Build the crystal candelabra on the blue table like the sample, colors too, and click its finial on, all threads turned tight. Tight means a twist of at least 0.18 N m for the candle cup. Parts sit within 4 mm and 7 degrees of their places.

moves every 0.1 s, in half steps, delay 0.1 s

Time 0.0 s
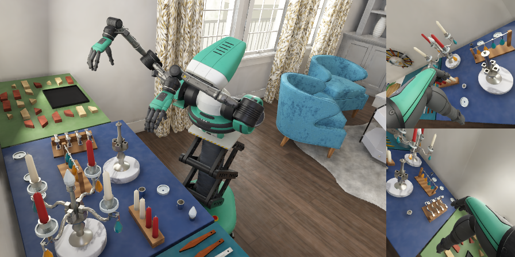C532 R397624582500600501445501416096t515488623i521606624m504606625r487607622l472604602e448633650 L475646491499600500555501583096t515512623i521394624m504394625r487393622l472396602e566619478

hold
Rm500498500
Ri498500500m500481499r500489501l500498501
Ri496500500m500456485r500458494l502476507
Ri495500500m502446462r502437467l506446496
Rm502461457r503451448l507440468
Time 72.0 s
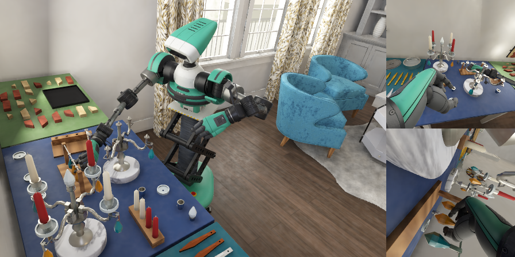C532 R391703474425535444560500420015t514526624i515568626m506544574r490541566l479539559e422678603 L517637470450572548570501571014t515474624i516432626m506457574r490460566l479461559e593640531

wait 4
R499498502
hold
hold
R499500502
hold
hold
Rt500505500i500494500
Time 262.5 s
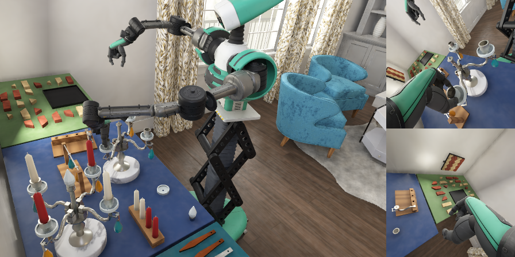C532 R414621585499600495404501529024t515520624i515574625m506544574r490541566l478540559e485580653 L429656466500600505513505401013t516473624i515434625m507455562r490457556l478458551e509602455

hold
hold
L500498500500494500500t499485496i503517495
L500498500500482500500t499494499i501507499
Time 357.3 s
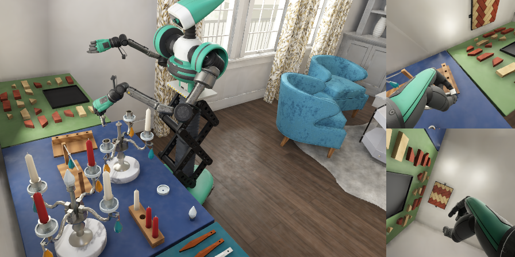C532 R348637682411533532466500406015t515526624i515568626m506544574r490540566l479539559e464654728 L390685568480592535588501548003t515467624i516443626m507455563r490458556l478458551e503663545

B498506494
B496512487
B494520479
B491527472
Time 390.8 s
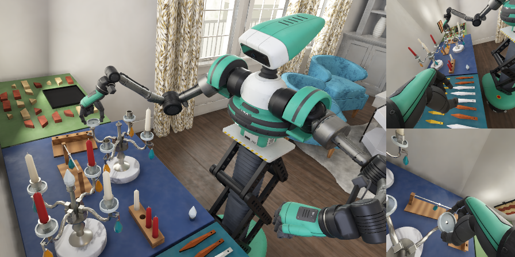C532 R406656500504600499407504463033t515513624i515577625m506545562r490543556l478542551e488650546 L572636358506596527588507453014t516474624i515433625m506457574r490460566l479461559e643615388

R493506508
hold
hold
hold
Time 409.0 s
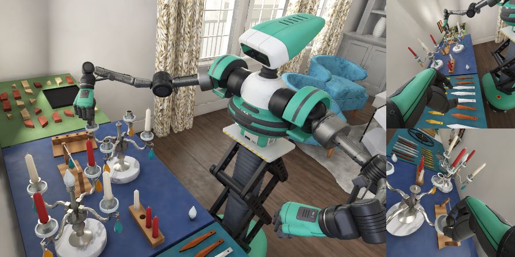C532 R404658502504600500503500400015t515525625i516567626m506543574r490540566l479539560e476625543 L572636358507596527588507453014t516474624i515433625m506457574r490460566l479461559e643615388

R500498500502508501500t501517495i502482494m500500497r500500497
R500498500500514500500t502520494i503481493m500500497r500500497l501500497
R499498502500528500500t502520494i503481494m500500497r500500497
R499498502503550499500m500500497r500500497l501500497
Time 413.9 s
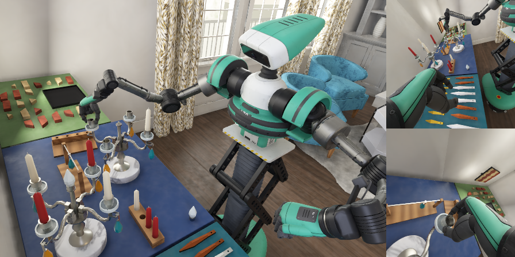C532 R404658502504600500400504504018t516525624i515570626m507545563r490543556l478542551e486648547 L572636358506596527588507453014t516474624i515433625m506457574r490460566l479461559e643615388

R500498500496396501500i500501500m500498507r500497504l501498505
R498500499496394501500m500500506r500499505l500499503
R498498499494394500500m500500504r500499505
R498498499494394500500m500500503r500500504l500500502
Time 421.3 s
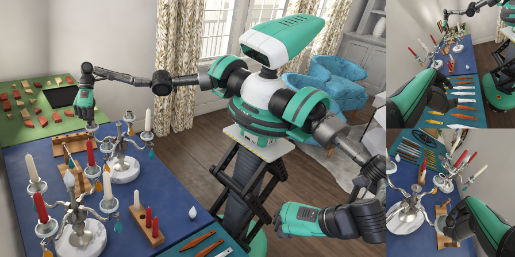C532 R404658501504600500507500400014t515525625i515565626m506543574r490540566l478539559e476624542 L572636358506596527588507453014t516474624i515433625m506457574r490460566l479461559e643615388

R499500502500528500500t502521494i503480493m500500497r500500497l501501497
R499498502502552501500m500500497r500500497
R499498502503572499500m500500497r500500497l500500498
R502500501504588499500m500500497r500500497l500500498
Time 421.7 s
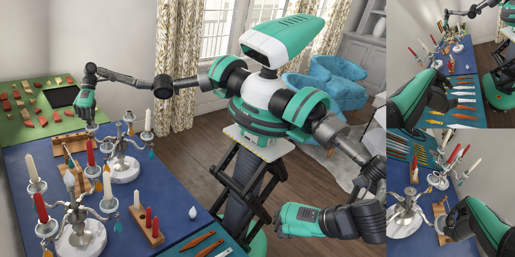C532 R403658501504600500487501401013t515526624i517565626m506544570r490540561l479540555e478631547 L572636358507596527588507453014t516474624i515433625m506457574r490460566l479461559e643615388

R502498501503594499500
R501498498502598501500t503521494m500500497r500501497l500501498
R501498498503598499500
R501500498504598499500t504521494m500500497l500501498
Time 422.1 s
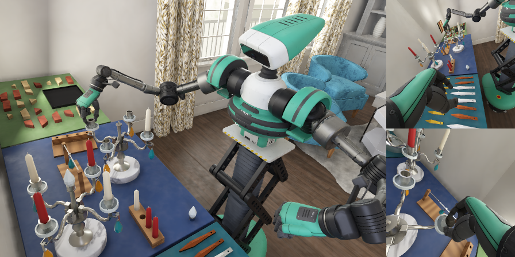C532 R403658502504600500432503427013t514526624i517565626m506544566r491540558l479540553e484643555 L572636358507596527588507453014t516474624i515433625m506457574r490460566l479461559e643615388

R501500498504598499500m500501498r499501499l500501499
R501500498504600499500
R501498498503600499500
R501498498504598499500t504521494m500501499r500502499
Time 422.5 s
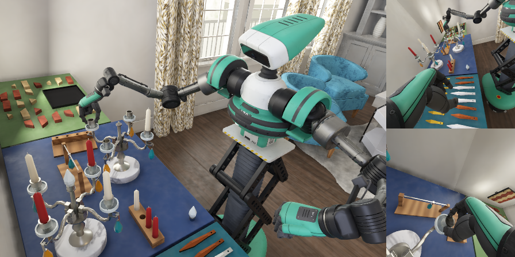C532 R403658502503600500401503486013t514526624i517565626m506544563r490542557l478541551e486646552 L572636358507596527588507453014t516474624i515433625m506457574r490460566l479461559e643615388

R501500498504596499500
R501500498504590499500
R501498498505580498500
R501498498503560497500
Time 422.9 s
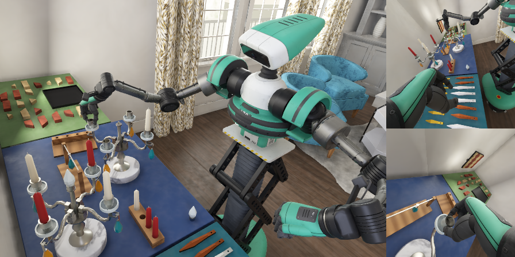C532 R403658502503600500413503549014t515526624i517565626m506545562r490543556l478541551e484644540 L572636358507596527588507453014t516474624i515433625m506457574r490460566l479461559e643615388

R501498498503542499500
Rt505521493
R502498501501508498500
hold
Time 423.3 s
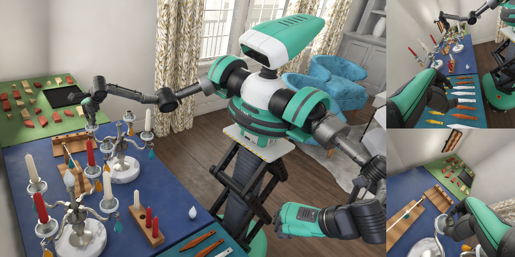C532 R403658501503600500433502574014t515526624i517565626m506545562r490543556l478541551e482640531 L572636358507596527588507453014t516474624i515433625m506457574r490460566l479461559e643615388

hold
R501500498500500500500
hold
R500498500
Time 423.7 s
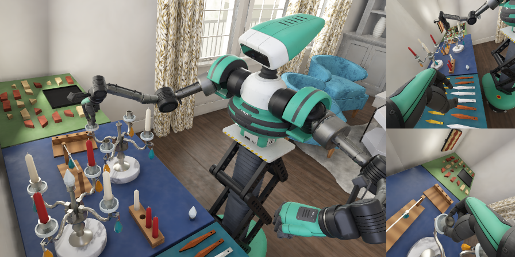C532 R404658501504600500433502574014t516526624i517565626m506545562r490543556l478541551e482639531 L572636358507596527588507453014t516474624i515433625m506457574r490460566l479461559e643615388

R500498500
hold
R500498500
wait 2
R500498500500492500500t501511498i500490497
R500496500500482500500t500501500i500499500
R500498500498460499500t500499500i500501500
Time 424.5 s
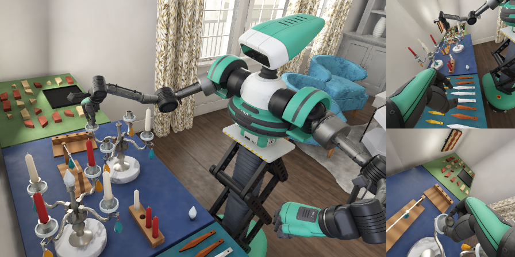C532 R404658501504600501432502573014t516526624i516565626m506545562r490543556l478541551e482640531 L572636358507596527588507453014t516474624i515433625m506457574r490460566l479461559e643615388

R502498501496436501500t500499500i501501500
R501500503496410501500t500498500i501502500
R501500503496394501500t500497500i501502500e514524588
R501500503496384501500i501502500
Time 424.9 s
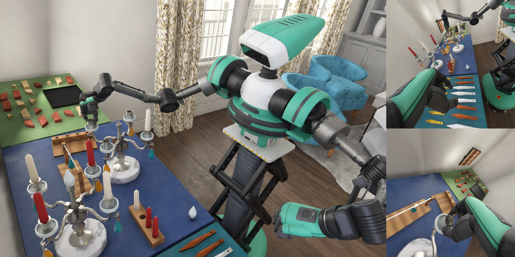C532 R404658501504600500409503540018t517524624i516568626m506545562r490543556l478541551e484645541 L572636358506596527588507453014t516474624i515433625m506457574r490460566l479461559e643615388

R502498501496382501500t500499500i500502500m500500501
R500498500494382500500m500499502r500499502l500499502
R500500500494384500500t499500500m500499503r500498502
R499500502494384500500i499500500m500499504r500498504l500500502
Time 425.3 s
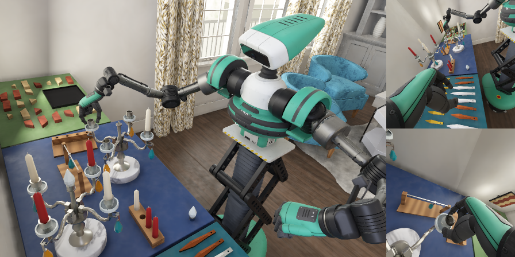C532 R404658501504600501407504462021t517522624i517571626m506545563r490543556l478541552e485645555 L572636358506596527588507453014t516474624i515433625m506457574r490460566l479461559e643615388

R499500502494384500500m500499504r500499504l500500502
R499500502494388498500m500499505r500499504l500500503
R500500500494394498500m500500504r500500504l500500502
R500498500496412501500m500500503r500500502l500500502
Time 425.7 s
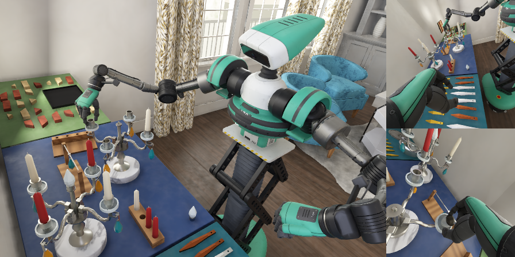C532 R404658502504600501461502408020t516522624i516571626m506543569r490541561l478541555e481637553 L572636358506596527588507453014t516474624i515433625m506457574r490460566l479461559e643615388

R500498500496434501500i499500499m500500502r500500502
R502498501499460502500t499500500m500500502r500500502l501500502
Rm500500502
Rm500500502r500500501
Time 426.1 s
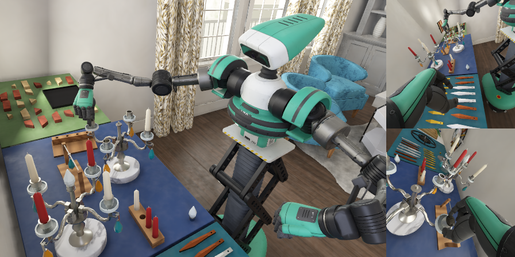C532 R404658501504600500509499400020t516522624i515571625m506543572r490541564l478541557e475623542 L572636358507596527588507453014t516474624i515433625m506457574r490460566l479461559e643615388

Rl500499501
hold
hold
R500502500501502498500t500501500r500500501l501499501
R498502499501504498500t500505500i500496500
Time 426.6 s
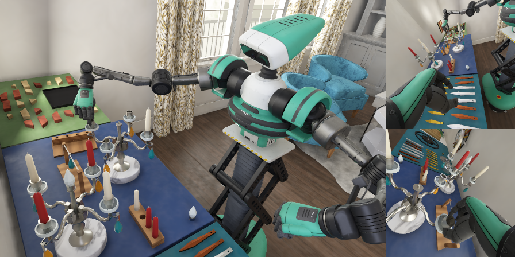C532 R404658502504600500510500401020t515522624i515571625m506543574r490541565l478540559e475622542 L572636358507596527588507453014t516474624i515433625m506457574r490460566l479461559e643615388

R499502497501506498500
R499500497t500505500
R498500499500504500500t500499500i500501500
R498500499500506500500t501507498i501494499m500500499r500500499l500500499
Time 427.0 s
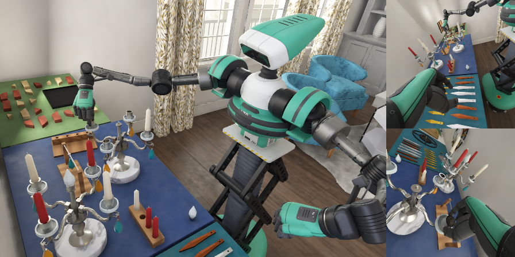C532 R404658501505600501507500400015t515526625i515569625m506543574r490541566l479539560e475622542 L572636358507596527588507453014t516474624i515433625m506457574r490460566l479461559e643615388

R500500500502516501500t502515496i502486496m500500497r500500497l500500498
R500500500502528501500t501520494i502481494l501500497
R499500502502550501500i502482495m500500497r500500497
R499500502502572501500t502519494m500500497r500500497l501500497
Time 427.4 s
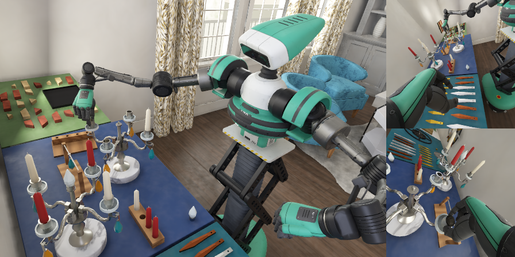C532 R403658501505600501497501400013t515527624i516567625m506543571r490540564l479539558e476627545 L572636358507596527588507453014t516474624i515433625m506457574r490460566l479461559e643615388

R501498503502588501500t503516496i502486496m500500497r500500497
R500498500502596501500t502513497i501487497m500500497r500500497l500500498
R500498500504598501500t503515496i502485496m500500497r500500497l500500498
R501500498504598499500t503518495i502484495m500500497l500501498
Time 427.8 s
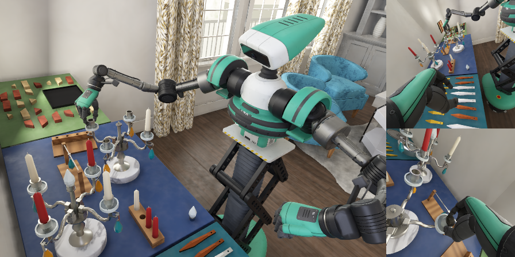C532 R404658502504600501445503417013t514527624i516567625m507543568r490540561l479539554e482640555 L572636358506596527588507453014t516474624i515433625m506457574r490460566l479461559e643615388

R501500498503598499500t503519495i502483495m500500497r500501497l500501498e512524491
R501500498503598499500m500501498
R501500498504598501500m500501498l500501499
R500500500504600499500m500501499r499501499
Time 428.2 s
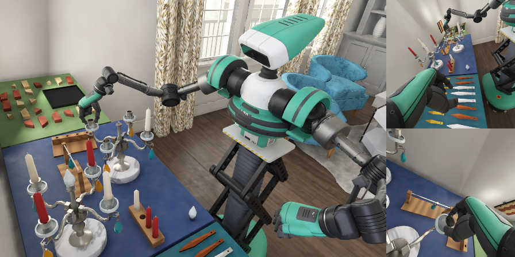C532 R404658501504600500405504469013t514527624i515567625m507544564r491541557l479540552e485645555 L572636358507596527588507453014t516474624i515433625m506457574r490460566l479461559e643615388

R498500499504600499500
R498500499504598499500t504519494r499501499l500501499
R501498498504590499500
R501498498504580499500
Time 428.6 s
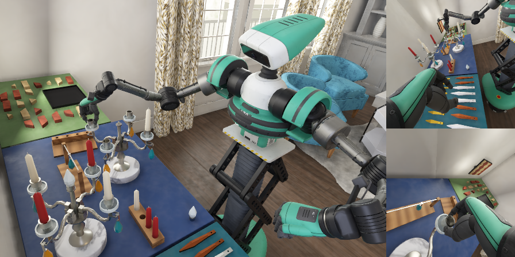C532 R403658501503600500407503536013t514527624i515566625m507545563r490542556l478541551e484644544 L572636358507596527588507453014t516474624i515433625m506457574r490460566l479461559e643615388

R501500498504560499500
R500500500503540499500
R500498500501520498500t504516495i502486496r500501500
R500498500501508498500t503510498i501492498m500501499
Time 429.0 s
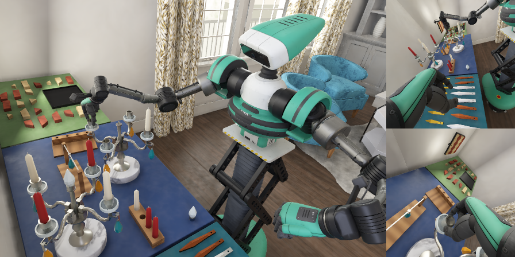C532 R403658501503600500431502572013t514527624i515567625m507545563r490542556l478542551e482640533 L572636358507596527588507453014t516474624i515433625m506457574r490460566l479461559e643615388

Rt503508498i501494498
R500500500
Ri501494499
hold
Rt502506499i501495499
R500500500500492500500t500502500i500498500
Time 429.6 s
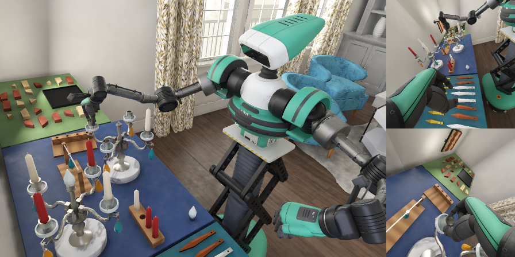C532 R403658501503600501433502574015t515527624i515568625m507546562r490543556l478542551e482639532 L572636358506596527588507453014t516474624i515433625m506457574r490460566l479461559e643615388

R500500500500482500500t500499500i500500499
R499500502498460499500t500499500i500501500
R499500502496436499500t500498500i500501500
R501500503496410499500t500499500i500501500
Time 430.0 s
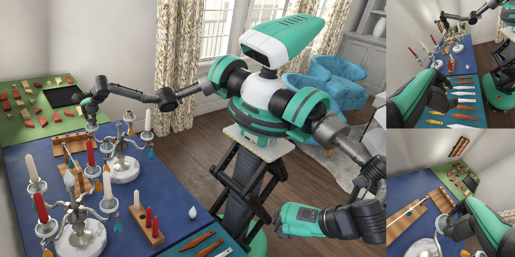C532 R403658501504600501421502561017t515525624i515569625m507546562r490543556l478542551e482641535 L572636358507596527588507453014t516474624i515433625m506457574r490460566l479461559e643615388

R502500501496394501500i500500499e514522588
R502498501494384500500t500498500i500501500m500499504r500499502l500499503
R502498501494382500500m500499505
R500498500494382500500m500500506r500498506
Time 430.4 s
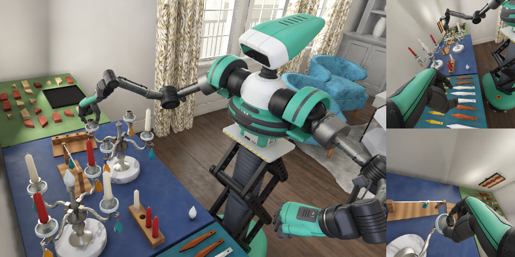C532 R404658501504600501400504492019t515523624i515570625m507545564r490542557l478541552e485645550 L572636358506596527588507453014t516474624i515433625m506457574r490460566l479461559e643615388

R500500500494382500500m500500506r500499504l501499504
R500498500494382500500m500499505
R500498500494384500500i500501500m500500502r500500502l500500503
R500498500494390498500m500500502r500500502l500500502
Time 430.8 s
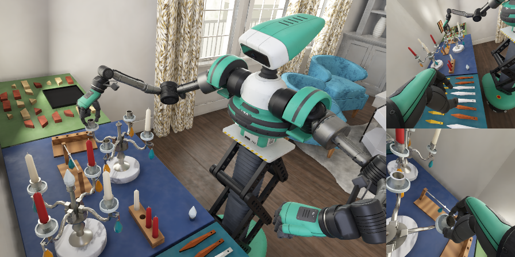C532 R404658501504600501437504422020t515523624i515571625m507544571r490541562l479540556e484642557 L572636358506596527588507453014t516474624i515433625m506457574r490460566l479461559e643615388

R498500499494396498500r500500502
R500498500494412498500r500500502l500500501
R500498500496434501500m500500502r500500502l500500501
R502498501497460501500
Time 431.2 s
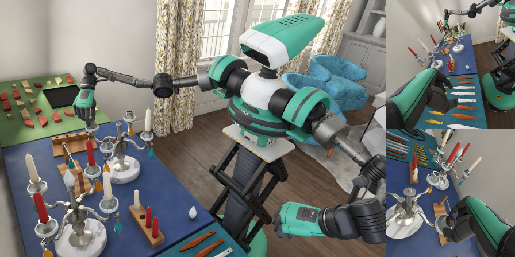C532 R404658501505600501498501400020t515523624i515572625m507544573r490541565l478540558e477628546 L572636358507596527588507453014t516474624i515433625m506457574r490460566l479461559e643615388

hold
Rl501499501
R499500502502500501500
hold
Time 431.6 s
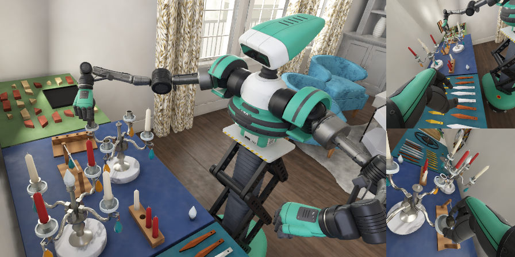C532 R404658501505600500510500401020t515523624i515572625m507544574r490541566l479539559e475621542 L572636358507596527588507453014t516474624i515433625m506457574r490460566l479461559e643615388

hold
hold
hold
R502502501
hold
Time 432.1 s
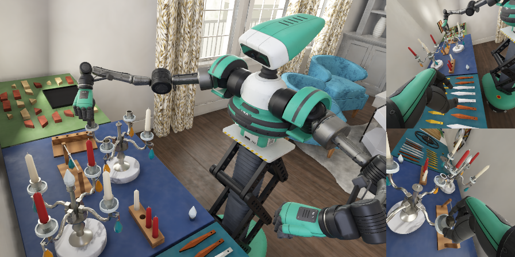C532 R404658501504600501510501401020t515523624i515572625m507544574r490541566l479539560e475621541 L572636358507596527588507453014t516474624i515433625m506457574r490460566l479461559e643615388

hold
hold
R500498500500502500500t501503500i500498500
R498498499500504500500t501505500i500496500
R498498499500504500500t500505500
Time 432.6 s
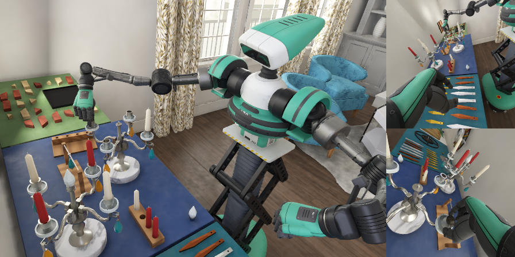C532 R404658501504600501509501400018t515524624i515571625m507544574r490541566l479539560e475622542 L572636358507596527588507453014t516474624i515433625m506457574r490460566l479461559e643615388

R498496499500504500500t500501500i500496500
R500498500500506500500t500499500i500496500
R500498500500508500500t500505499i500497499
R499500502500514500500t501514497i501491498m500500497r500500498l500501498
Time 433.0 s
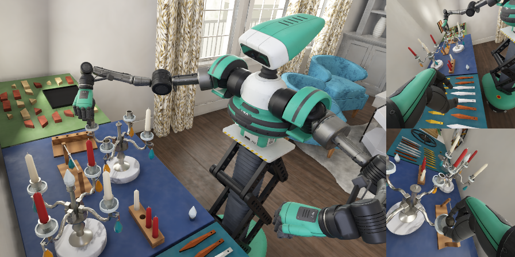C532 R404658501505600501506501400016t515525625i515567625m507544574r490541566l479539560e475623542 L572636358507596527588507453014t516474624i515433625m506457574r490460566l479461559e643615388

R499498502500526500500t501521494i502485495r500500497l501500497
R500500500502550501500t502520494i503483495m500500497r500500497l501500497
R500500500504572501500t502520494i502481494m500500497r500500497l501500497
R500498500504588501500i502481494m500500497r500500497
